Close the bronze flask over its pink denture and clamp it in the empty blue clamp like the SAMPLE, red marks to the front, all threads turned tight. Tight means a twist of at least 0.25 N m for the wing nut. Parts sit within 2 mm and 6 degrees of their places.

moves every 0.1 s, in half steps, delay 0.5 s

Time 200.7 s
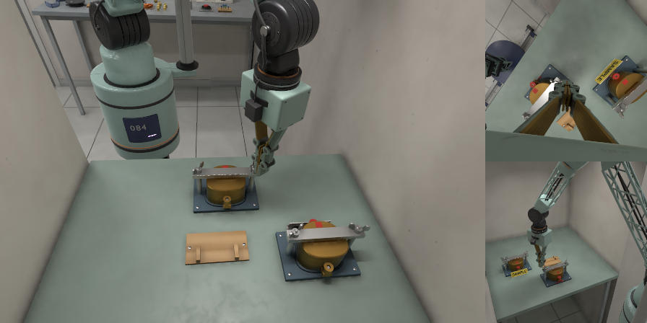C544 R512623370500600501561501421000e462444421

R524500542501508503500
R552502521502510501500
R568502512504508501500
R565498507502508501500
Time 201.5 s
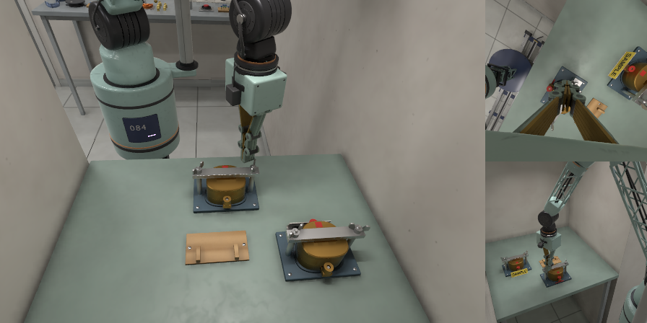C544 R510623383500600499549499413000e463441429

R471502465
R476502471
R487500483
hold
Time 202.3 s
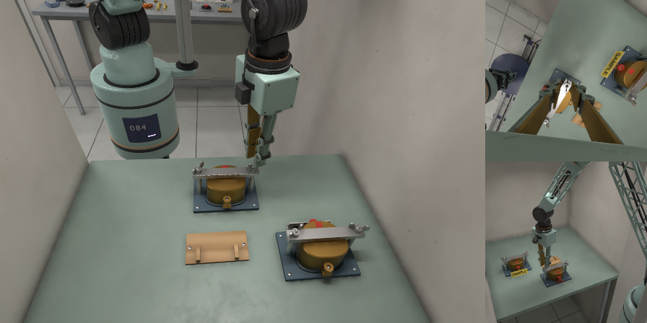C544 R511619376501600501546500411028e460440427

R500520500500498500500
R500516500498502499500
R500508500498532499500
R500504500500566500500
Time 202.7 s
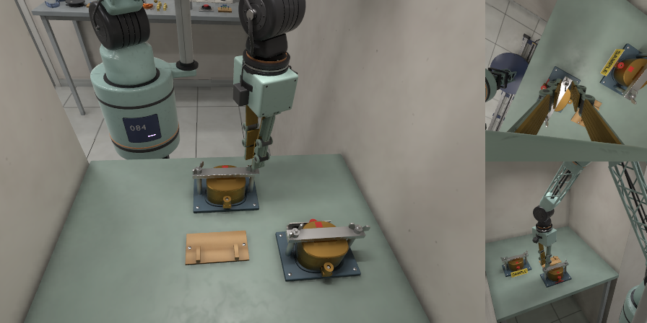C544 R511619376500600500546500411028e460441427

R500500500500580500500
R500500500500582500500
R500500500500582500500
R500500500500582500500
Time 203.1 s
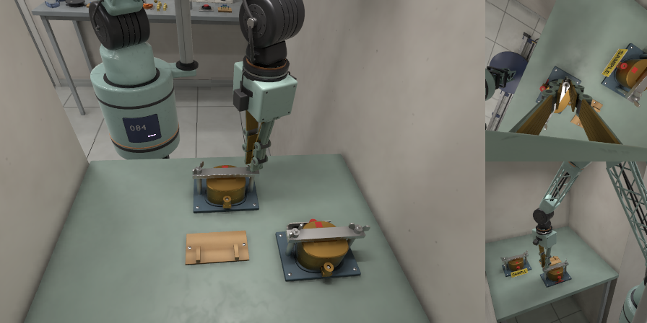C544 R511623376500600500544500410019e462442425

R500500500500582500500
R500500500501582498500
R500500500501582498500
R500500500500582500500
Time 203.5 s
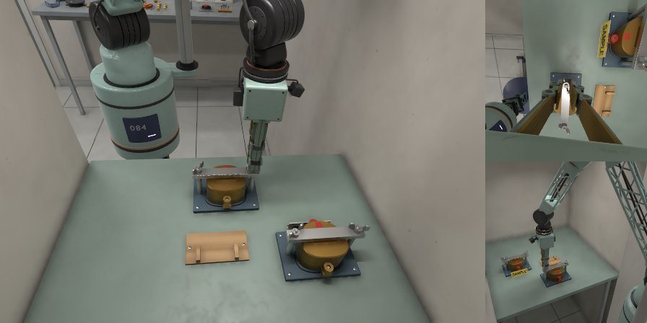C544 R511623376500600500485500401019e462442425

R500500500500576500500
R500500500500548500497
hold
R500500500500506500505
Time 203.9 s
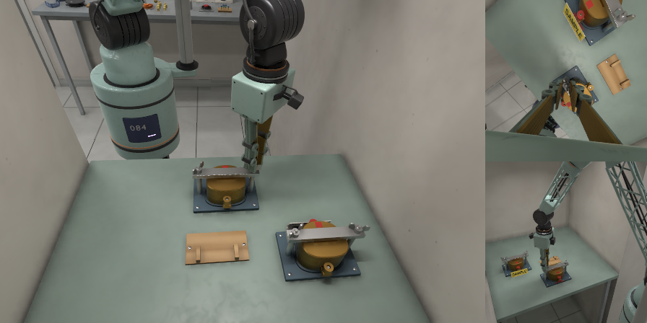C544 R511623376500600500430500429020e462442425

hold
hold
hold
R500500500500482500514
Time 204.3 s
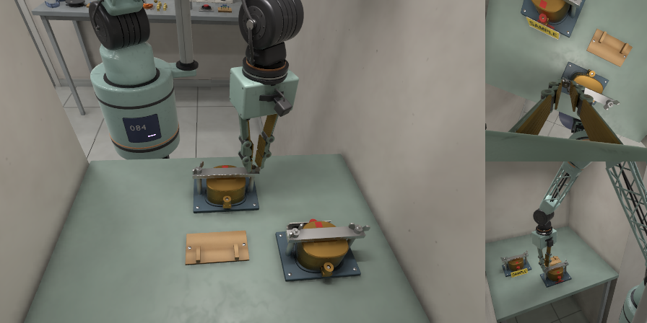C544 R511623376500600500407500464022e462442425

R500498500500462500518
R500492500500466500500
R500482500500478500500
R500464500500490500500
R500444500500498500527
R500432500
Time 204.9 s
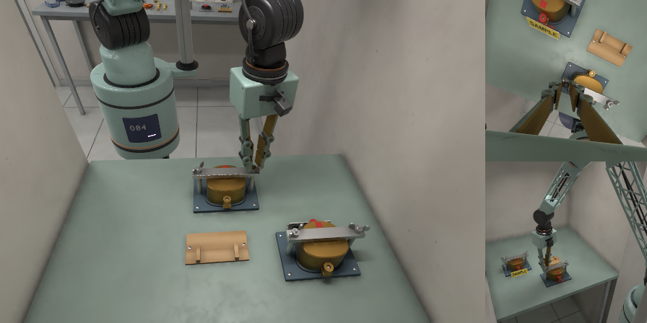C544 R511623376500600500413500450030e462442425

R500428500502500501539
R500428500
R500430500501500503523
R500442500
